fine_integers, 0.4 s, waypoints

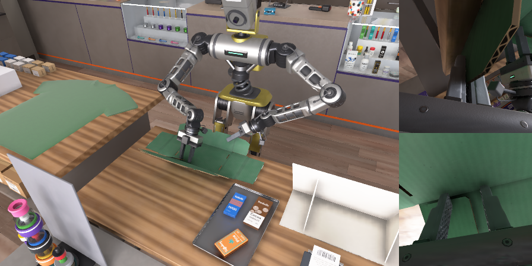R 514 -69 22, 41 -7 -91, 9 100 -4, 37. L 330 72 50, 43 -74 -52, 78 0 63, 3. Base. Camera 1355 516 892, -70 -42 -58, -48 87 -4
51401,-6862,2203,1148,27090,-758,3745,32991,7181,4976,17180,12511,-1255,271,0,0,0

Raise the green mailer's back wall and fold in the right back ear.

51410,-6843,2172,973,27044,-586,3732,32981,7184,4874,17256,12580,-1320,0,1,1,-3
